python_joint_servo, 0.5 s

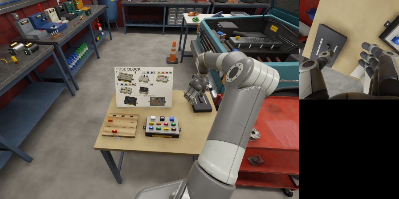R joints 46 45 30 77 -44 76 -142, 634 -301 141, 0 1 -100, -28 96 1, 82, tips 0 -59 176, 30 45 178, 0 46 179, -30 43 178. Torso joints 768. Camera 21 140 791, 70 -14 -70, -20 -98 0
arm.servo_j([0.805, 0.779, 0.519, 1.342, -0.764, 1.332, -2.470])
arm.gripper.move(0.082)
arm.move_thumb(0.000, -0.059, 0.176)
arm.move_index(0.030, 0.045, 0.178)
arm.move_middle(0.000, 0.046, 0.179)
arm.move_ring(-0.030, 0.043, 0.178)
torso.move(0.768)

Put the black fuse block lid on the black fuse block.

arm.servo_j([0.700, 1.053, 0.376, 0.801, -0.798, 1.598, -2.352])
arm.gripper.move(0.044)
arm.move_thumb(0.000, -0.038, 0.176)
arm.move_index(0.030, 0.028, 0.178)
arm.move_middle(0.000, 0.029, 0.179)
arm.move_ring(-0.030, 0.027, 0.178)
